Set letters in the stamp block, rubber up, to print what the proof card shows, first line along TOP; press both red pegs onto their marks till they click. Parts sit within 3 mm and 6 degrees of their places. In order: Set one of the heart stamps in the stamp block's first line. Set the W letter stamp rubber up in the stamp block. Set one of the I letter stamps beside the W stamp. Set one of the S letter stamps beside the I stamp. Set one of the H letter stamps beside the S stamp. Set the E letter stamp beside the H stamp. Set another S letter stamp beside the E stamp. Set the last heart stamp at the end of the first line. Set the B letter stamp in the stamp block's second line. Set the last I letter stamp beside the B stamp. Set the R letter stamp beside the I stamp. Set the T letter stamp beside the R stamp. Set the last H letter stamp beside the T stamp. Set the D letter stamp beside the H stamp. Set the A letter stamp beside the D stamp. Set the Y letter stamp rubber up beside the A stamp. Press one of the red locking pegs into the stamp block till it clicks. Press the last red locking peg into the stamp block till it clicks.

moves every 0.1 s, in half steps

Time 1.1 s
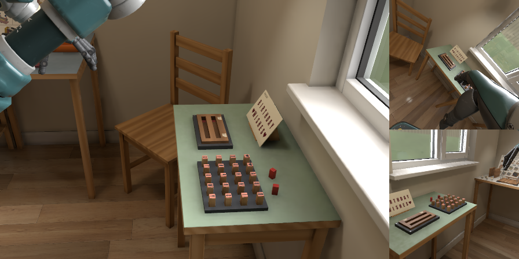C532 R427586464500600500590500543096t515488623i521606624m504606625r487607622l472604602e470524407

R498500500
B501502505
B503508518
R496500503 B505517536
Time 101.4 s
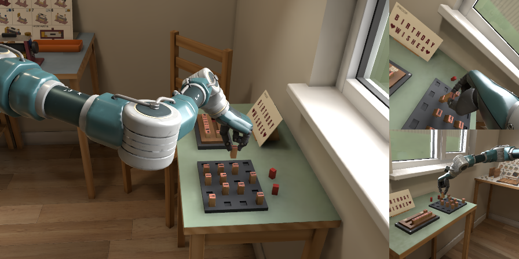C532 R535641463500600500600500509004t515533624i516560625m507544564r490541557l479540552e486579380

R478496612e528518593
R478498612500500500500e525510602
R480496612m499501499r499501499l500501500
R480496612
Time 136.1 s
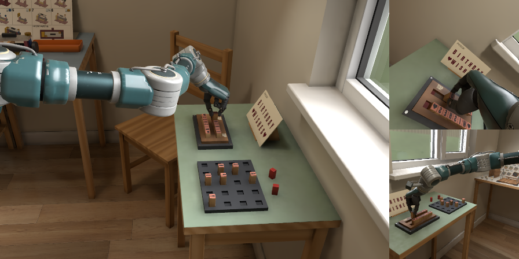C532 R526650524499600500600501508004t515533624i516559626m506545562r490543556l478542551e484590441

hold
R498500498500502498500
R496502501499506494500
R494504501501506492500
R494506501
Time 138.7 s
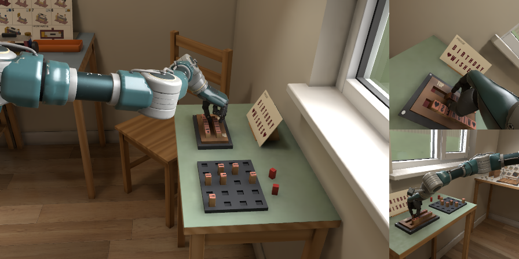C532 R527656522503600500600497505011t515529624i515565626m507544567r490540559l478540554e483591441

Rm500499507r500499504l501498504
R496494499i500500499m500500505r500500503l501498503
R496480499m500500505r500500502
R499464494t499498501r500500502l500500502
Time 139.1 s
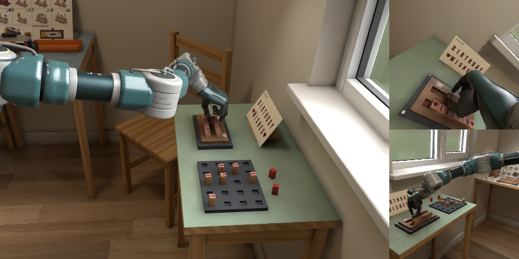C532 R526653522503600500600497505012t515528624i515565625m507544573r490540563l479538557e484591440

R505452479t500500501r500500502
R514456454r500500502l500500501
R522472426500498502500m500500501r500500502l500500501
R527490405e523486410
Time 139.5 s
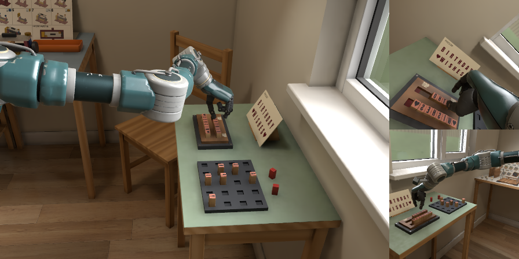C532 R530646511503600500600497506012t515528625i515565625m507543574r490540565l478539559e488588431

R531498394
R531498394500498502500
R529500393
R531502392
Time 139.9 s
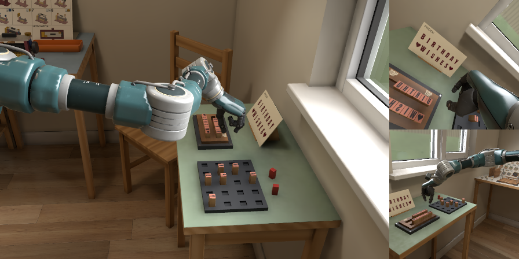C532 R537646489502600500600498507012t515528625i515565625m507543574r490540566l478539559e490586410

R531500394500498502500
R531500394e489484411
R531498394498498502500e486480417
R531500394e483480422
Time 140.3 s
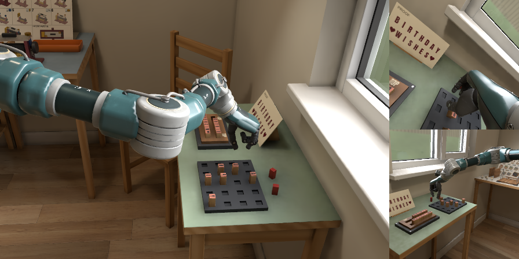C532 R544647468500600500600500508012t515528625i515565625m507543574r490540566l478539559e489583392

R530502397
R527510407500500502500
R518524431
R510538458500498500500
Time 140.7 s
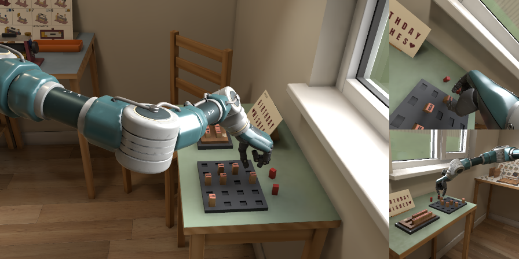C532 R549650451499600500600501508012t515528625i515565625m507543574r490540566l478539559e485580379

R503542481
R499532496
R496516501
R496504501
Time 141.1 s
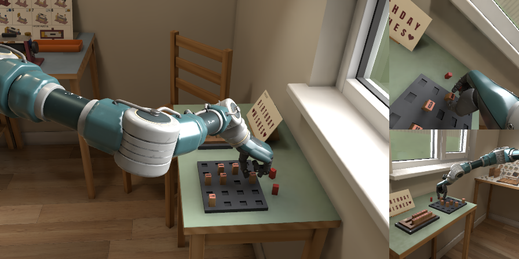C532 R550656450500600500600500509012t515528625i515565625m507543574r490540566l478539559e485582379

hold
hold
Rt500505499i500497500
Rt500506499i501496500
Rt500506500
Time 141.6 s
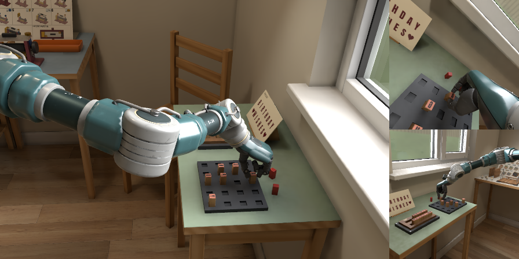C532 R550656450500600500600500509006t515532624i516562625m507543574r490540566l478539559e485582379

Ri501496500
Rt500499500i499500500
Rt500503499i500496499m499500499r500501499
Rt501508497i501493497m500500497r500500497l501501498
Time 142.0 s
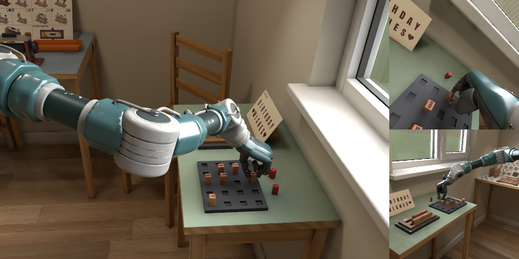C532 R550656450500600500600500509005t515533624i515561625m506544574r490540565l478539559e485582379

Ri501493498l501501497
R498494500t501509497i501493498m500500497r500500497
R498478500t500508498m500500497r500500497l501500498
R496458503t500507498i501492498m500500497r500500497l500500498
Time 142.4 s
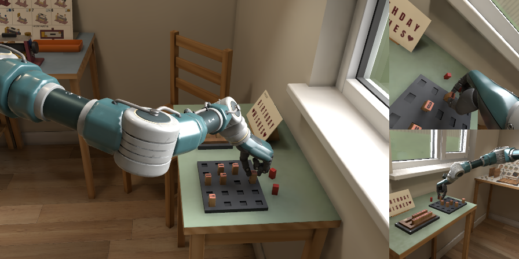C532 R550654450500600500600500509003t515534624i516561625m507544570r490540561l479540556e485582379

R494438513m500500497r500500497l500500498
R488432530
R481446561m500500497r500501497l500501498
R472468589e523500559
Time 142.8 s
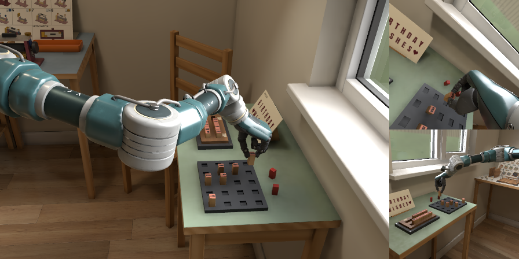C532 R547642458500600500600500509003t515534624i516561625m507544566r490540558l479540553e486580380

R468486604m500500497l500501498e525506577
R467494608m500500497r499501499e522510584
R463498608e517516587
R463498608e513514593
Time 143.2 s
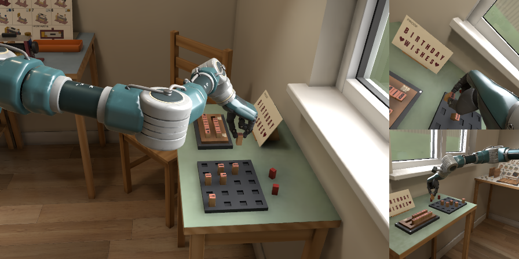C532 R541641480499600500600501509003t515534624i516561625m507544563r490541557l478541552e490582397

R465498608m500501499r500501499l500501499e510508596
R465496610e505508602
R465496610
R465496608
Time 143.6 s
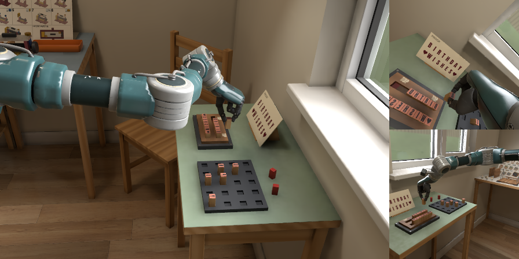C532 R534641502499600500600501509004t515534624i516561625m507545562r490542556l478542551e491583417

R465498606
R465498606
R468502598
R473512581e472504585
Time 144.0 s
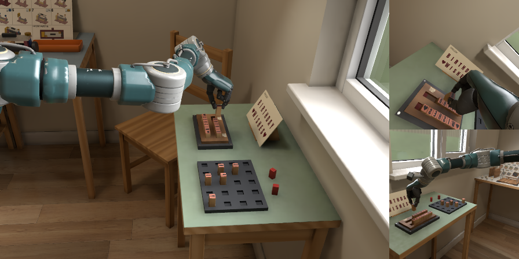C532 R528642523499600499600501509004t515534624i516561625m507545562r490542556l478542551e486585437

R481526551
R487536524
R492538503
R495528497
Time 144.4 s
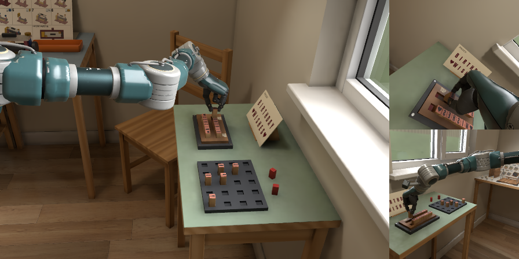C532 R526649528499600499600501509004t515534624i516561625m507545562r490542556l478542551e483588445

R497514496
hold
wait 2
R498500498500502500500
R496502499501504494500
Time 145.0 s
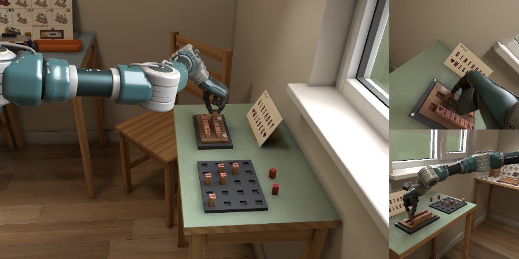C532 R526650528499600500600501508004t515534624i516561625m507545562r490542556l478542551e482589445

R494504499503504492500
R494506501503502493500
R498508500
R498510500
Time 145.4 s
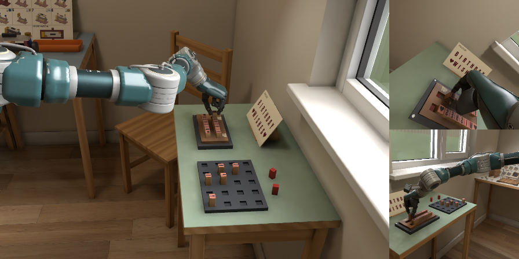C532 R526652528504600501600496506004t515534624i516561625m507545562r490542556l478542551e482590444

R496510499
R495508497
R497508492
R499506490
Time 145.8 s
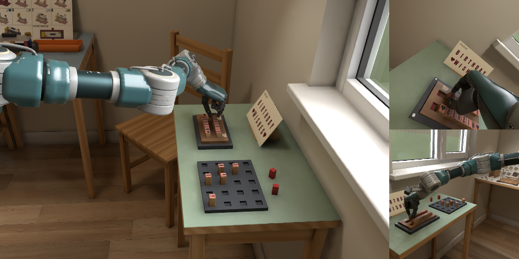C532 R526654527503600501600496507004t515534624i516561625m507545562r490542556l478542551e482591444

R499508492
R497508496
R496506499
R496502501
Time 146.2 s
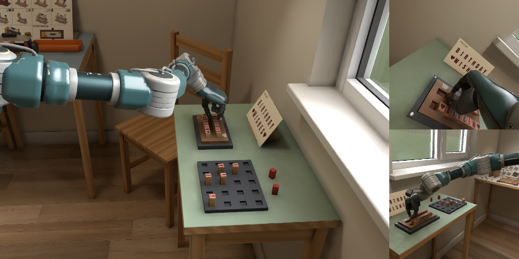C532 R526656526503600501600496506004t515534624i516561625m507545562r490542556l478542551e482592443

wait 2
Rt501505499i501495499r500501500
Rt500501500i500499500r500501500
Rt500499500i500501500r500499500
Rt500499500i500501500r500499500
Rt500498500i500502500
Rt500498500i500502500
hold
